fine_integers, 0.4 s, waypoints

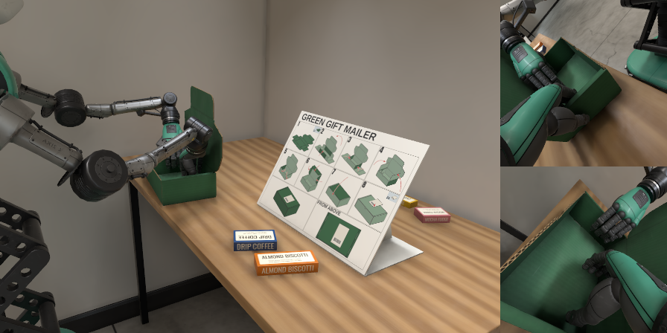R 576 -16 808, 10 -1 -100, 12 99 0, 80, tips 15 0 124, 21 95 126, 4 94 125, -13 95 121, -28 96 106. L 578 171 819, 1 1 -100, 31 95 1, 4, tips 15 -53 123, 21 -74 124, 4 -70 125, -12 -68 121, -27 -86 109. Base. Camera 112 -1110 1265, 50 80 -32, 85 -53 1
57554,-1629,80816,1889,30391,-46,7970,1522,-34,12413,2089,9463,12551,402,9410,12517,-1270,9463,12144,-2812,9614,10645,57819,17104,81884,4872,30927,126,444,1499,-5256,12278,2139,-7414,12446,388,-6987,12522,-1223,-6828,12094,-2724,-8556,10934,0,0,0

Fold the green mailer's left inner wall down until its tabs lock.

57733,-1782,80654,1895,30429,-9,7899,1541,-9,12417,2170,9470,12484,405,9351,12518,-1268,9418,12178,-2804,9691,10604,57999,16950,81774,4887,30973,169,0,1020,-6701,11565,2151,-7048,12411,476,-6043,12231,-1218,-6794,12086,-2724,-8559,10932,3129,-2915,-2
